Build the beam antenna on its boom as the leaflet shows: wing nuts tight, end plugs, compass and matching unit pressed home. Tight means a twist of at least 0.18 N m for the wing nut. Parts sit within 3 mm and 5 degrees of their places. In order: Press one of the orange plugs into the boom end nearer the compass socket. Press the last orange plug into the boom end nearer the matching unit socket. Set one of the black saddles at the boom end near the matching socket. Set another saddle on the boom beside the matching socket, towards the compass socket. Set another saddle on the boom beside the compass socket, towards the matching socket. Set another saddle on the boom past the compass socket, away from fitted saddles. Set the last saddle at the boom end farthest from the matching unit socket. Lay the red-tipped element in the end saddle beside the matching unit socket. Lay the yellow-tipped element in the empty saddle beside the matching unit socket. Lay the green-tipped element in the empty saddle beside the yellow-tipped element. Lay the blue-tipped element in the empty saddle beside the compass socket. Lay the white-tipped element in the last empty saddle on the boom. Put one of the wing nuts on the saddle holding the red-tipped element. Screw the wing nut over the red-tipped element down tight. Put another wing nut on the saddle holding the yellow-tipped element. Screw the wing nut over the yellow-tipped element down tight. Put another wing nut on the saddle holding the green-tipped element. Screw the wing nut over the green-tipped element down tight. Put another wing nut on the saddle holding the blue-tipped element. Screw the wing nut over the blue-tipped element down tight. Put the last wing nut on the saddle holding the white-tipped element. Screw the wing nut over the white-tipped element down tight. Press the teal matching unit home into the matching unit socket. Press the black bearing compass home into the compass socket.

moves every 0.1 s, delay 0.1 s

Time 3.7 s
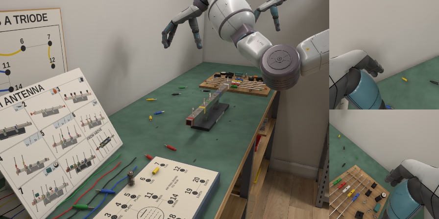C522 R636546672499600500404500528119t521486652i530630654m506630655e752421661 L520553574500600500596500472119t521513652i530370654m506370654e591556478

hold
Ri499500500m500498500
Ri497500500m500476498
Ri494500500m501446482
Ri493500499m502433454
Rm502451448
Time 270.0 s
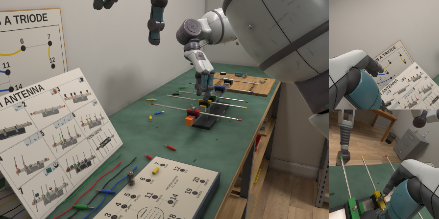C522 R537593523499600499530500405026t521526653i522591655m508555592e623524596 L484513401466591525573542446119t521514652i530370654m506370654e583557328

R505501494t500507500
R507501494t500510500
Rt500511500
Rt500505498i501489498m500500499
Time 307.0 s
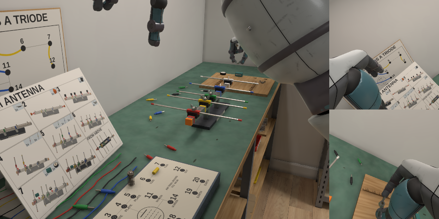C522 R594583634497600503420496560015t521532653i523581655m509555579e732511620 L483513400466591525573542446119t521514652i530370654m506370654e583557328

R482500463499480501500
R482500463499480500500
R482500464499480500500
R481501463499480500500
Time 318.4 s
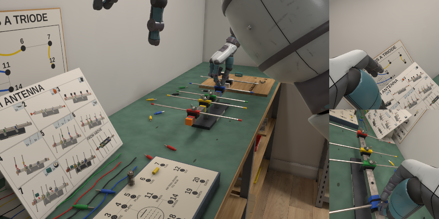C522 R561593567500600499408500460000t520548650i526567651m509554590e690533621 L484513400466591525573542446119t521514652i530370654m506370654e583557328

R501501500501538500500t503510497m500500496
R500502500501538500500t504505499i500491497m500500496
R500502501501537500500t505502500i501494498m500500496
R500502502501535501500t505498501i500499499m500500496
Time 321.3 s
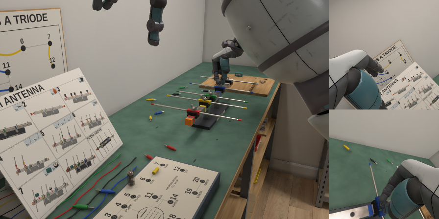C522 R561593566499600499456500590000t513551650i526565652m509555591e668554608 L483513400466591525573542446119t521514652i530370654m506370654e583557328

R501500500
hold
R500500500500500500500
hold
hold
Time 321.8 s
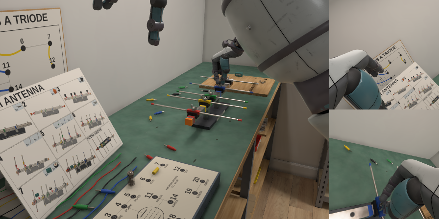C522 R561593567498600499455500589000t513551650i526565652m509555591e669554608 L483513400466591525573542446119t521514652i530370654m506370654e583557328

hold
hold
R502502500500499499500t508489503i497512503
R503503500500496498500t508483503i497517503m500500501
R504503500501490498500t507477503i496523502m500500502
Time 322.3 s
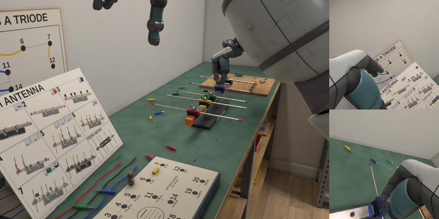C522 R561593567499600499454500589000t513551650i526565652m509555591e669554609 L483513400466591525573542446119t521514652i530370654m506370654e583557328

R504502500501485499500t507476504i496524503
R503498499500485500500t508472505i496523502
R502491500499488500500t508482501i499508500
R505484506499491500500t502495500i500501500
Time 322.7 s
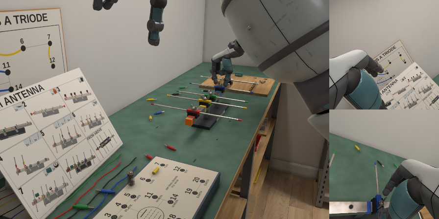C522 R562593567500600500439500579023t520528653i522589655m509555593e673551611 L484513401466591525573542446119t521514652i530370654m506370654e583557328

R511483513500494500500t499502500
R521488526500494501500t498505500e537478515
R529494536500493501500e553472517
R536499543499492500500e564469515
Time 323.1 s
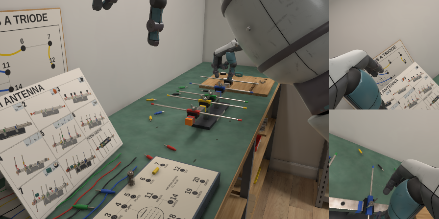C522 R566587572500600500431500572028t522524653i522590655m509555593e683545616 L483513400466591525573542446119t521514652i530370654m506370654e583557328

R538500544499492500500e566467511
R538502544500492501500e565464507
R537502544500492501500
R536501545500492501500
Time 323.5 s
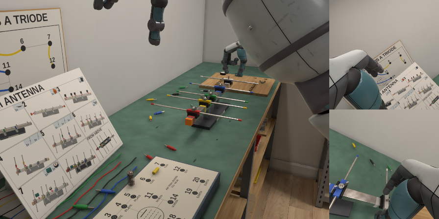C522 R581587590499600500423499564026t522526653i522590655m509555593e709531621 L484513401466591525573542446119t521514652i530370654m506370654e584557328

R537501545499492501500
R537501545499492501500
R538501545500492500500
R537501545500491500500
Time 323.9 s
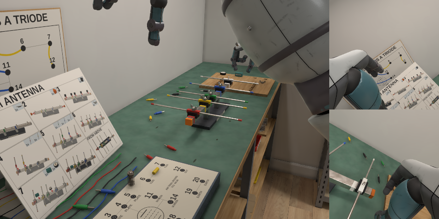C522 R596587608498600500416499554026t522526653i522590655m509555593e732515619 L484513400466591525573542446119t521514652i530370654m506370654e583557328

R537502545500491501500
R536506544500492501500
R536510543500492501500
R535516542499492500500
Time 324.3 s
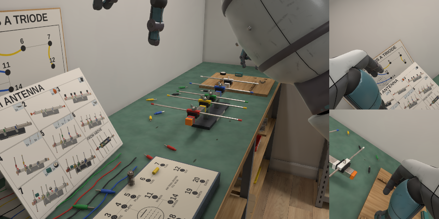C522 R611588627498600501410497543026t522526653i522590655m509555593e747499614 L483513400466591525573542446119t521514652i530370654m506370654e583557328

R534520542500492500500
R533524541500492500500e509492495
R533524540500492501500e505495497
R532523538500492501500e504500498
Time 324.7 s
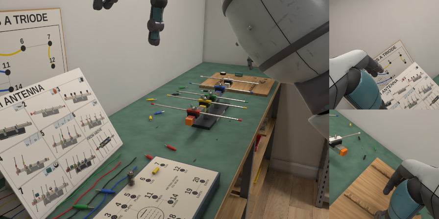C522 R626596644497600501405497532026t522526653i522590655m509555593e753492612 L483513400466591525573542446119t521514652i530370654m506370654e583557328

R530520537501493500500
R524517528500494500500
R516512519500496500500
R508506510
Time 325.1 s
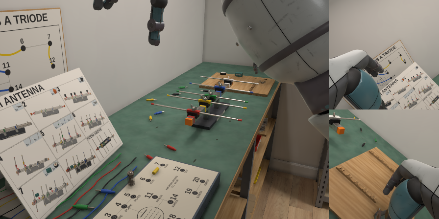C522 R638605659496600501403496523026t522526653i522590655m509555593e753493611 L484513400466591525573542446119t521514652i530370654m506370654e583557328

hold
hold
hold
hold
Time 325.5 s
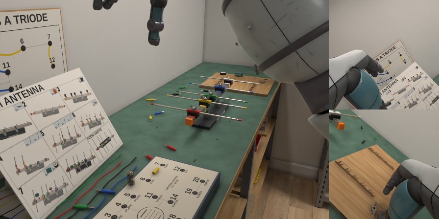C522 R640606662496600501402496521026t522526653i522590655m509555593e753494611 L483513400466591525573542446119t521514652i530370654m506370654e583557328

hold
R500504500500499500500
R500509500
R500516500
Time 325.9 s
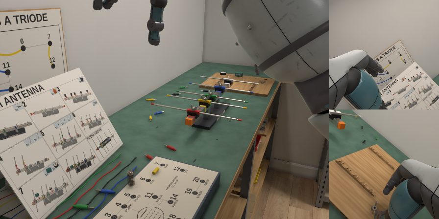C522 R640607662496600501402496521026t522526653i522590655m509555593e753494611 L484513400466591525573542446119t521514652i530370654m506370654e583557328

R500519500
R500520500
R500517500
R499512499
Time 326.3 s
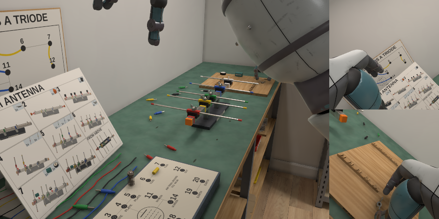C522 R640616661496600501402496521026t522526653i522590655m509555593e750498613 L483513401466591525573542446119t521514652i530370654m506370654e583557328

R500508500
hold
hold
hold
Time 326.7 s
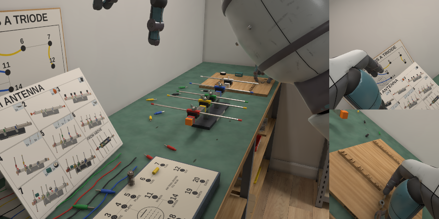C522 R640618661496600501402496521026t522526653i522590655m509555593e750499613 L484513400466591525573542446119t521514652i530370654m506370654e583557328

Rt500501500i500498500
Rt500504500i501495500
hold
Rt500505500i501495500
Rt500504500i500495500
Rt500504500i500495500
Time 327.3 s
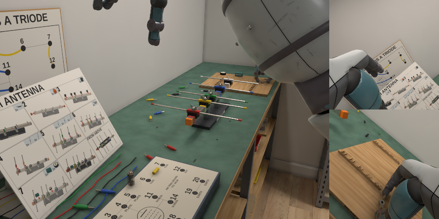C522 R640618661496600501402496521020t522529653i523585655m509555593e750499613 L484513400466591525573542446119t521514652i530370654m506370654e583557328

Rt500505500i500495500
Rt500502499i500498499
Rt500507498i501494498m500500498
Rt501511497i502489497m500499496
